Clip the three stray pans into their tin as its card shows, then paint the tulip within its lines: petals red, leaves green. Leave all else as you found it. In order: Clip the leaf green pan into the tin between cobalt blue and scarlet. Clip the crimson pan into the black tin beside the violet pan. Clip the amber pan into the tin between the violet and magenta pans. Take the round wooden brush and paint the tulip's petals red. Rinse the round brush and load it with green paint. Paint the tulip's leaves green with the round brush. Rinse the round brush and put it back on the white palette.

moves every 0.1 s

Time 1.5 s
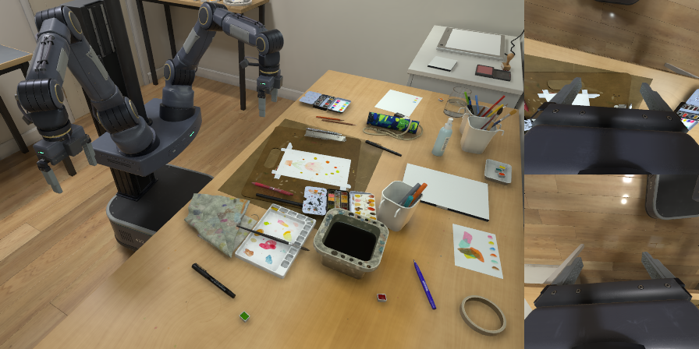C539 R376644421500600500537500593110e358570496 L505647523500600500537500593110e454586583

R499499501 L499499501
R499498501 L499498501
R500494501e500495500 L500494501e500495500
R500488501e500488500 L500488501e500489500
R499482501e500482500 L499483501e500482500
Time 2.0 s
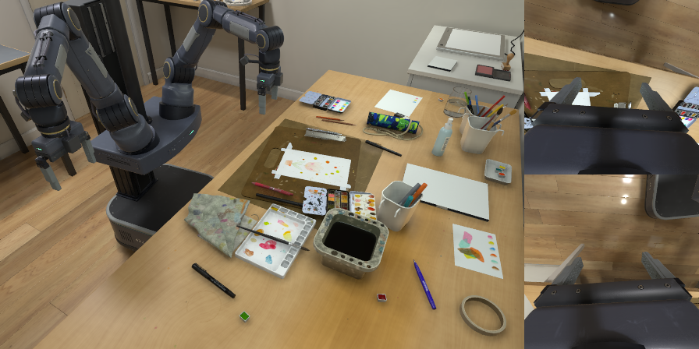C539 R376640421500600500537500593110e358568495 L505644523500600500537500593110e454584583

R499478501e500479500 L499479501e500479500
R500473501e500477500 L499473501e500477500
R500471501e500478501 L500471501e500478500
R499473501e500478501 L500473501e500478500
R499477502e500479500 L500478501e500479499
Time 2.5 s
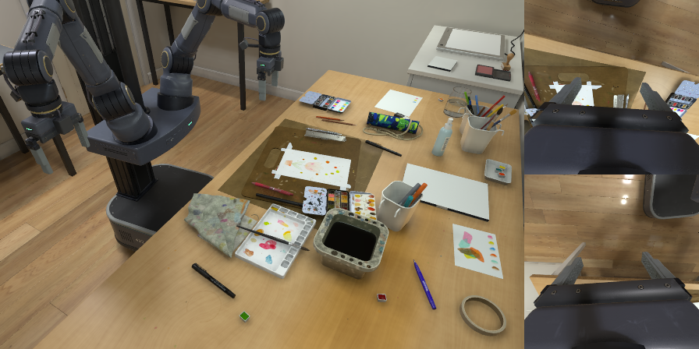C539 R376627421500600500537500593110e358557496 L505631523500600500537500593110e454572583

R500479502e500479500 L499479501e500479500
R500479501e500479499 L499479501e500479500
R499478501e500479499 L500478501e500479500
R499477501e500479500 L500478501e500479500
R499479501e500479500 L499479501e500479500
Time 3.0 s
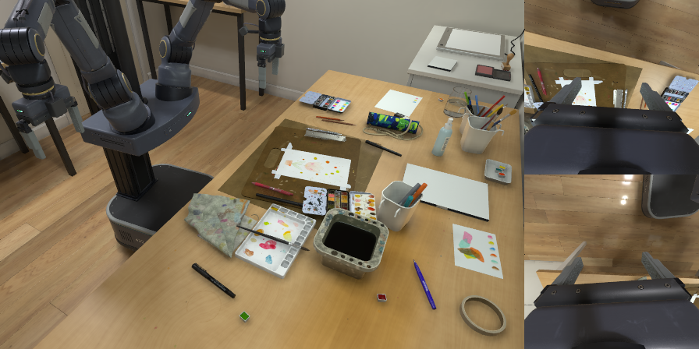C539 R376616421500600500537500593110e358545496 L505620522500600500537500593110e454561582

R500478501e500478500 L499478502e500478500
R500478501e501478500 L500478502e500479500
R500478501e501478500 L500478501e500479500
R499477502e500479500 L499477501e500479500
R499478502e499479500 L499478501e500479500
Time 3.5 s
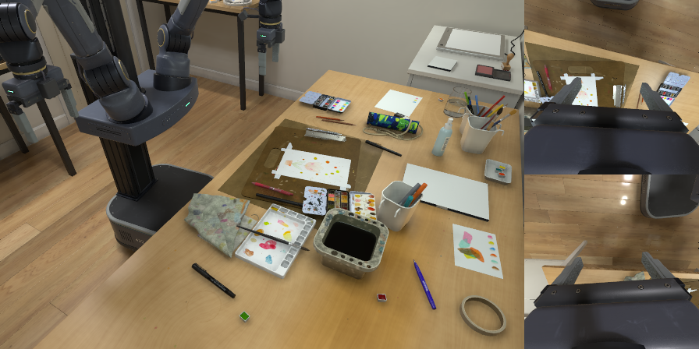C539 R376605421500600500537500593110e358534496 L505608522500600500537500593110e454550583

R499477501e500478500 L500477501e500479500
R500478501e500478499 L500478501e501479500
R500478501e500478499 L500478501e500478500
R500480501e500478499 L499480502e500478500
R499485501e501480499 L499485502e500480500
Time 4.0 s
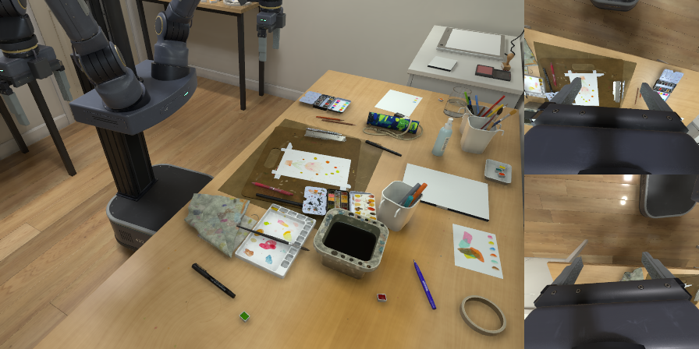C539 R376594420500600500537500593110e358523496 L505598523500600500537500593110e454538583

R499489501e501486499 L499490501e501486500
hold
hold
L500498502
hold
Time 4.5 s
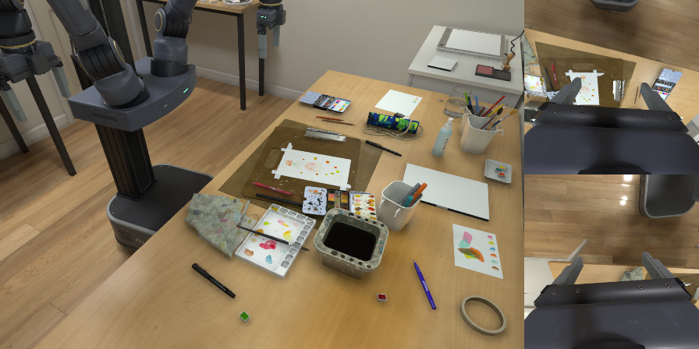C539 R376593420500600500537500593110e358519495 L505596522500600500537500593110e454535583

hold
hold
B505500501
B514499502
B524499504
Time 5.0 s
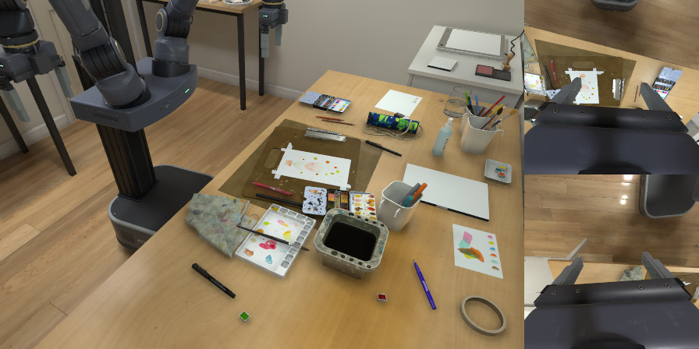C539 R380592419500600500537500593110e360519494 L508596522500600500536500593110e456535582

B532498505
B540498506
B548497507
B555497509
B561497510
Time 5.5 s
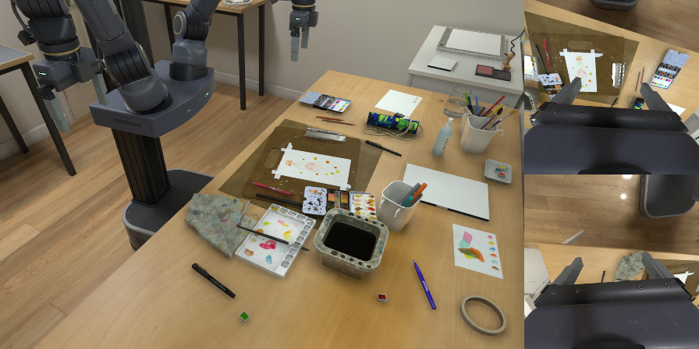C539 R406592409500600500534500594110e383519485 L531596515500600500534500594110e477535574

B564497510
B568497510
B571496511
B571496511
B571496511
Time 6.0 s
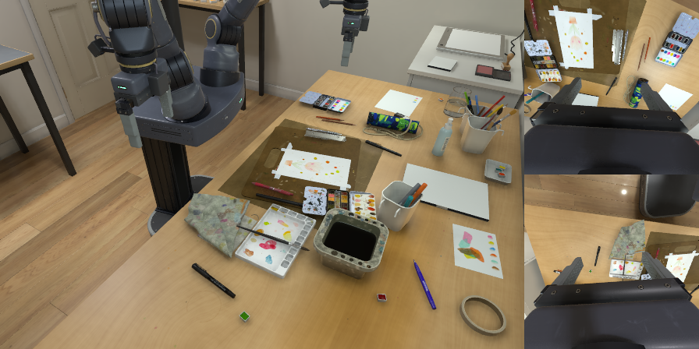C539 R446593395500600500530500595110e419519470 L567596506500600500530500595110e509535564

B569497511
B567497511
B564497510
B558497509
B552497508
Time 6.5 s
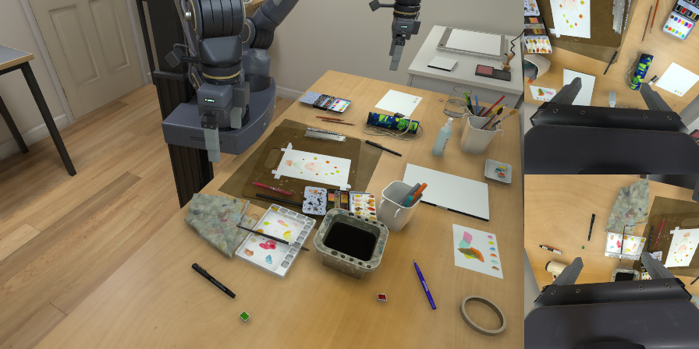C539 R483593385500600500527500596110e454519458 L600596500500600500527500596110e540534555

B545497507
R499499502 B536498506
B527499505
B519499503
B509499501
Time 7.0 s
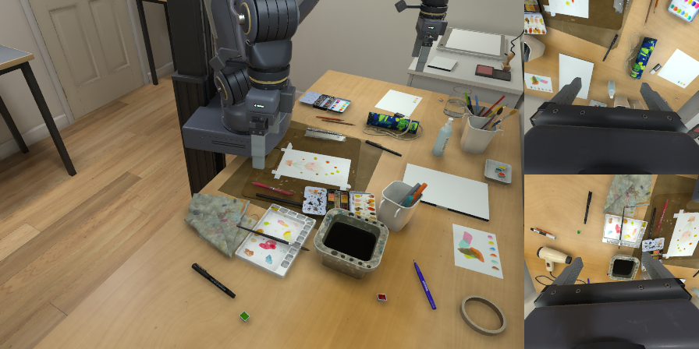C539 R500592380500600500525500597110e472519453 L615596497500600500525500597110e557534551

hold
hold
hold
hold
hold
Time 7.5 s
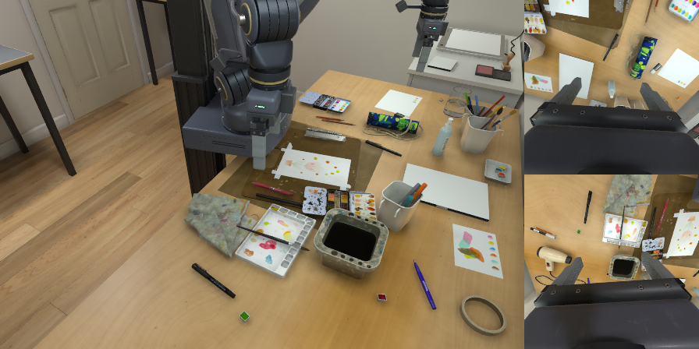C539 R500593380500600500525500597110e472519452 L615596497500600500525500597110e557535551

hold
hold
R500508498500502500460 L499499511
R500515496500504500460 L499499522
R500512497500503500460 L499499536
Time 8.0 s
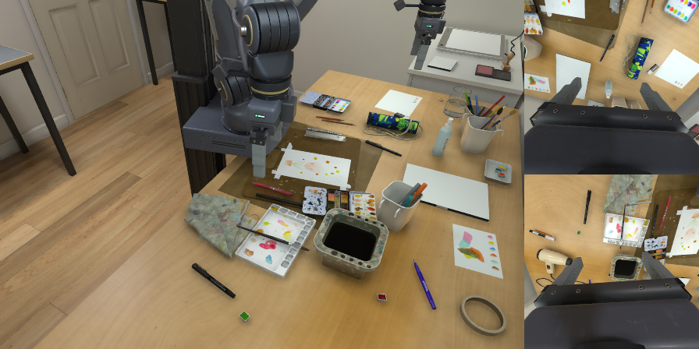C539 R500597379500600500529500596106e474519450 L615596502500600500525500597110e556533554

R499503500 L499499547
R499499501499500500461 L498499558
L498500561
R499499501500500500500 L498500561
L498499563
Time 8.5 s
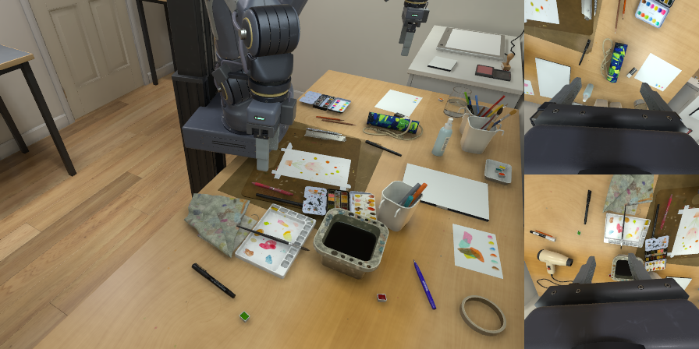C539 R500597379500600500529500596060e474519450 L614596532500600500525500597110e550526572

L498499563
L498499563
R500499501 L498500562
L498499561
L498499561
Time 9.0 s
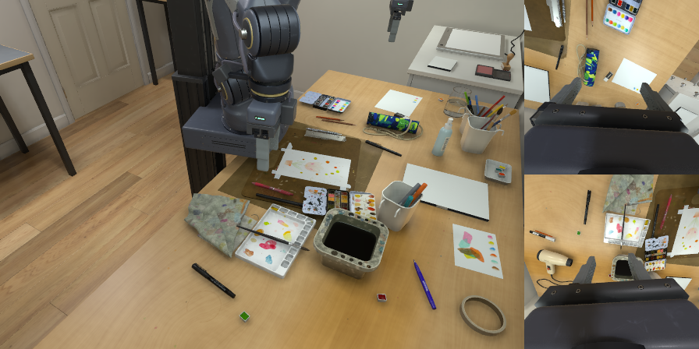C539 R500597379500600500529500596060e474519450 L614596565500600500525500597110e541523587

R499502500500501500500 L498500562
R500518494500505500500 L498500563
R501537488500509500500 L498499563
R502550483500512500500 L498499561
R502555482500513499500 L498500561
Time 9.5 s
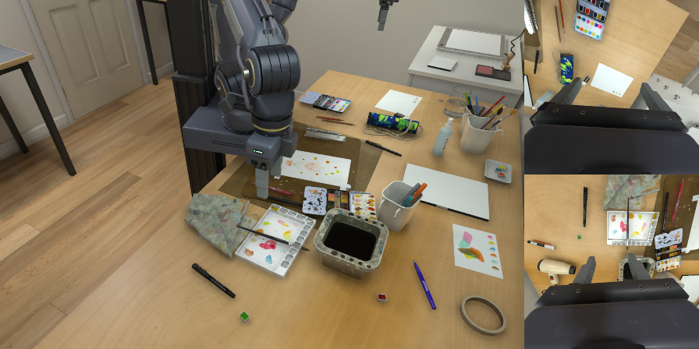C539 R501613373500600501542500591060e478522442 L613596597500600500525500597110e537523595

R501557481499514499500 L498500563
R501556481499514500500 L498499562
R502554482499514500500 L498500562
R502550483499512500500 L498500560
R501541485500510500500 L498500555
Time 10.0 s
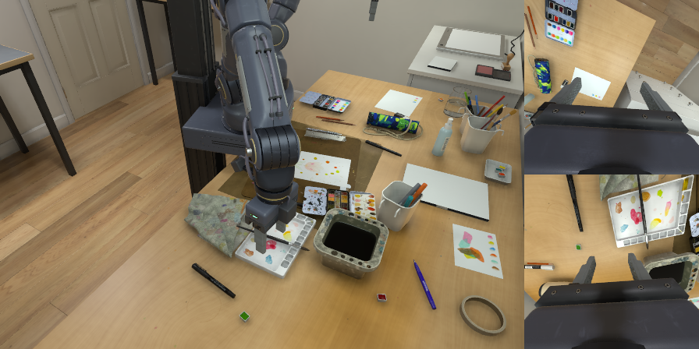C539 R502642363500600500562500579060e487533424 L613596629500600500525500597110e541527600

R501530487500508500500 L498500546
R501518487499505499500 L498500534
R501508488 L499499521
R500502492 L499499511
R500500497500500500500
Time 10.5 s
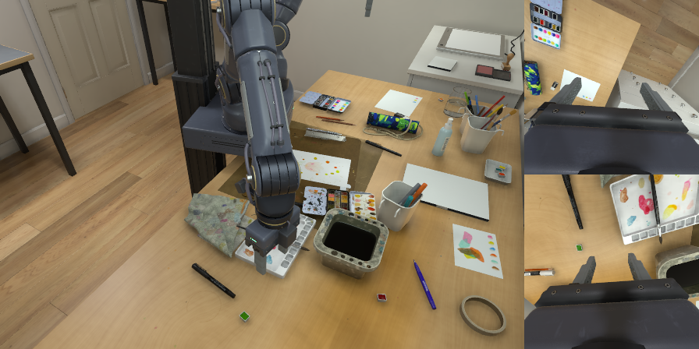C539 R503649358500600500567500575060e490539416 L613596642500600500525500597110e545530604

hold
hold
hold
hold
R499499501
hold
R499499501
L499499501
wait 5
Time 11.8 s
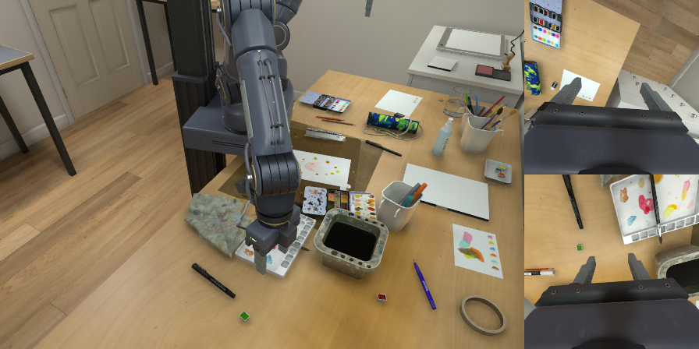C539 R503649358500600500567500574060e490539416 L613596642500600500525500597110e545530604

R494505494500500500476
R489512487
R481521479
R477527473
R475528471
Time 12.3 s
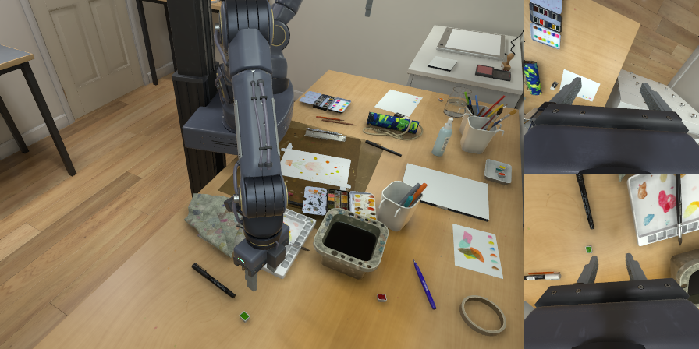C539 R496657350500600500567500574043e490547409 L613596642500600500525500597110e545530604

R477525473
R482515478
R488507485
R493501493
hold
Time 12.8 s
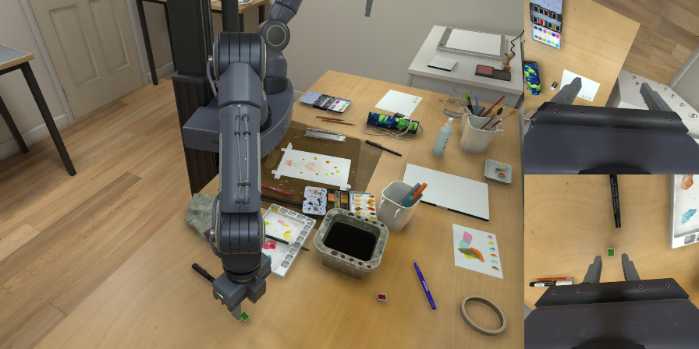C539 R488664340500600500567500574036e487558402 L613596642500600500525500597110e545530604

hold
hold
R500499500
hold
hold
hold
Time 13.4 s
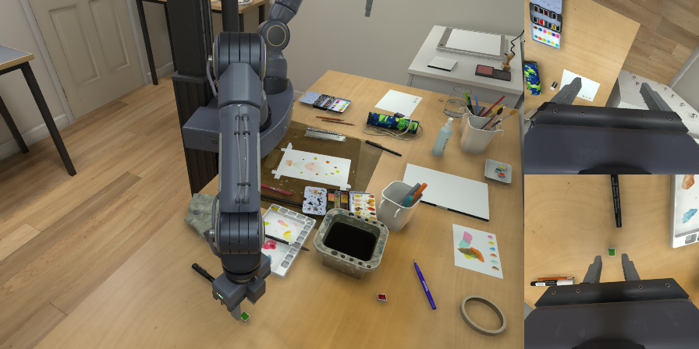C539 R488664340500600500567500574036e487558402 L613596642500600500525500597110e545530604

R499509501500502500500
R499518501500503500500
R499521501500503500500
R499516501
R500509501
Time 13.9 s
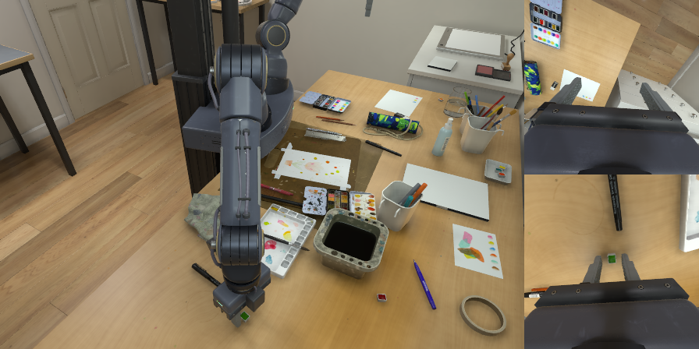C539 R488672340500600500569500572036e487562399 L613596642500600500525500597110e545530604

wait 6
R499499501500500500493
hold
hold
hold
hold
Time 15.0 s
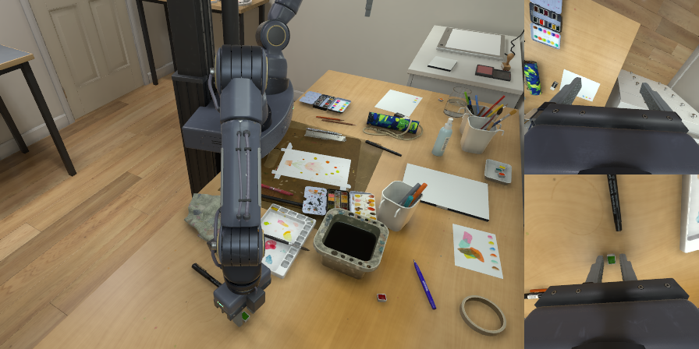C539 R488673340500600500569500572029e487563399 L613596642500600500525500597110e545530604

R499500500500500500493
hold
R499499500500500500493
hold
R500499501500500500494
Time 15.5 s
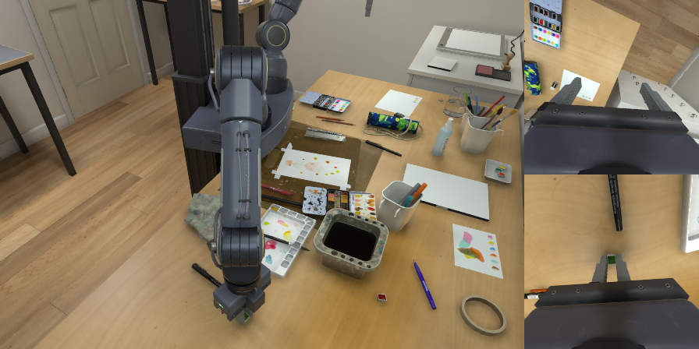C539 R488673340500600500569500572015e487563399 L613596642500600500525500597110e545530604

hold
R499499501500500500494
R499494501500500500504
R500484502
R503476509
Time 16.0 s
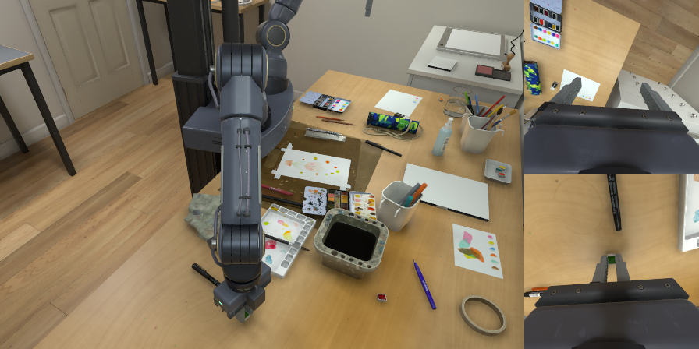C539 R488670340500600500569500572014e488561400 L613596642500600500525500597110e545530604

R506472521499499500500
R510477534
R514488545499499501500
R517497553500498501500
R519499558500498501500
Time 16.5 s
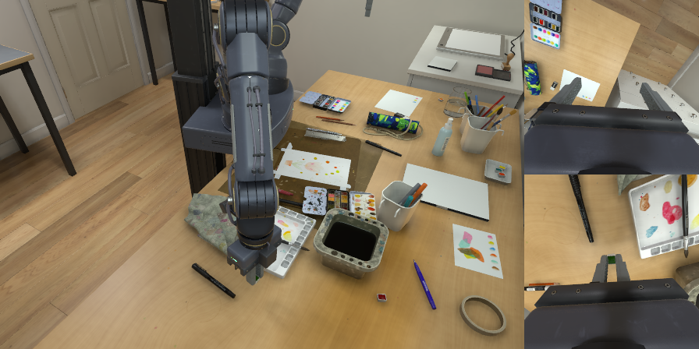C539 R495661359499600498568502573014e490544411 L613596642500600500525500597110e545530604

R520500561499498501500
R520500563
R519500563499498501500
R519500563
R520500562500498501500
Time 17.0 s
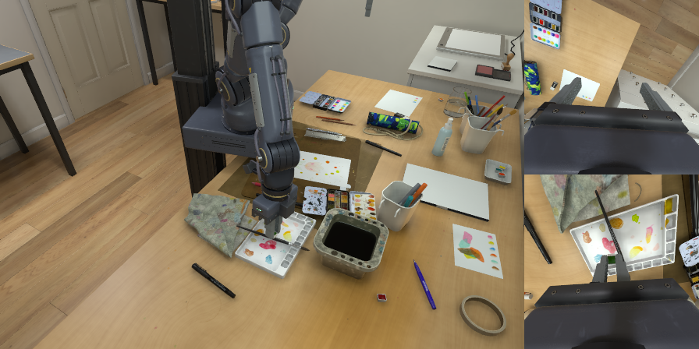C539 R506661391497600496566505575014e494533425 L613596643500600500525500597110e545530604

R520500562500498501500
R519500562499498501500
R520500562
R521500563499498501500
R520499561
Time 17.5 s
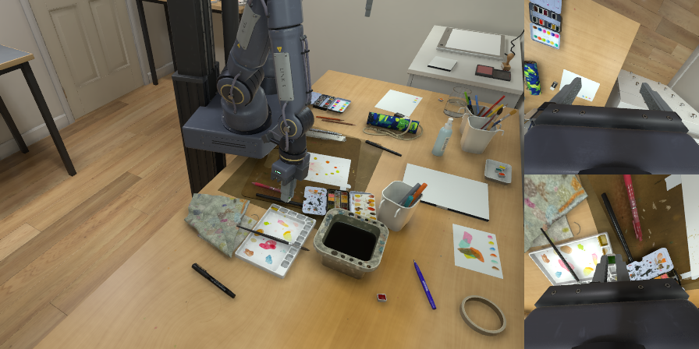C539 R517662423495600494563508577014e507527440 L613596643500600500525500597110e545530604

R520499562499498501500
R521500563499498500500
R521500561499498500500
R520500562500498501500 L498499499
R520500563500498501500
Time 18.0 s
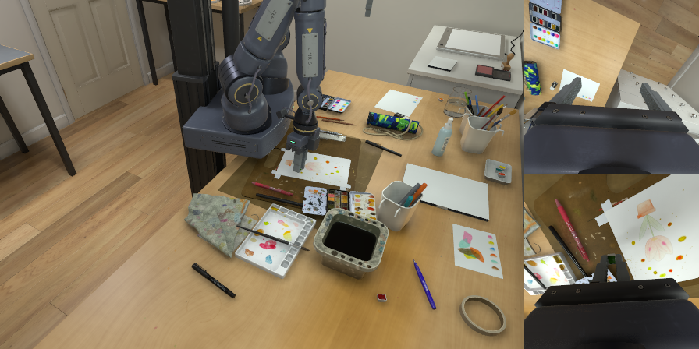C539 R527662455494599491560511579014e523526468 L613596643500600500525500597110e545530604

R521500564500498500500
R521500562500498500500
R521500563500498501500
R521500563500498501500
R521500563501498501500e496507534
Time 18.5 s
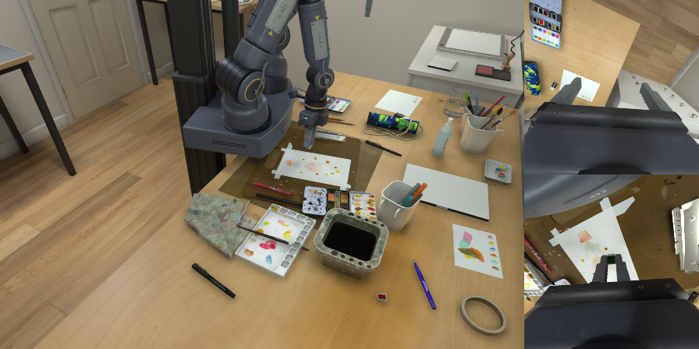C539 R539662487493599488558514580014e523528495 L613596643500600500525500597110e545530604

R521499563501498501500e497509531
R521499564500498501500e498511532
R520500565500498501500
R519500562500498501500
R520500561500498501500
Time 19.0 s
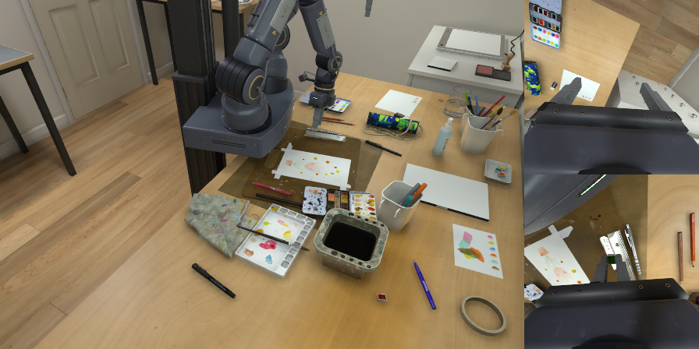C539 R550662520491599486555516582014e522535513 L613596643500600500525500597110e545530604

R520499561500498500500
R520499563500498500500
R520500562499498500500
R520500561499498501500
R520500561
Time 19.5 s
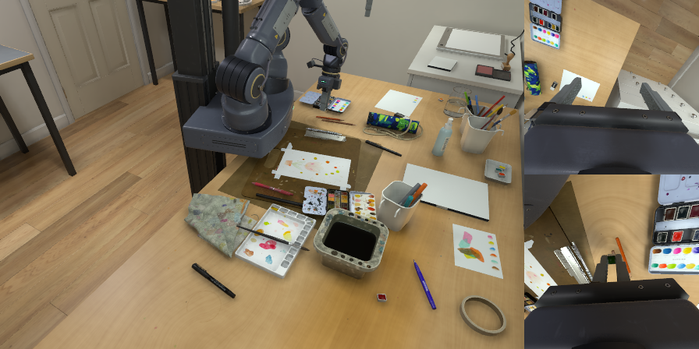C539 R561662552490598484552519584014e523548528 L613596643500600500525500597110e545530604

R518500556500498501500
R515501548
R512503537
R509505528
R507506521
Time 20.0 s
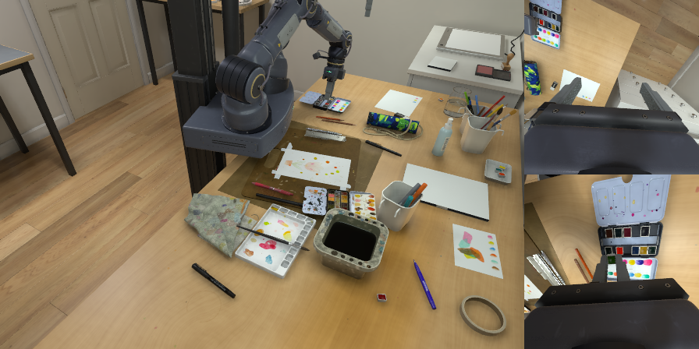C539 R568664575489598483550520584014e527565538 L613596643500600500525500597110e545530604

R505506516
R504505511
hold
hold
hold
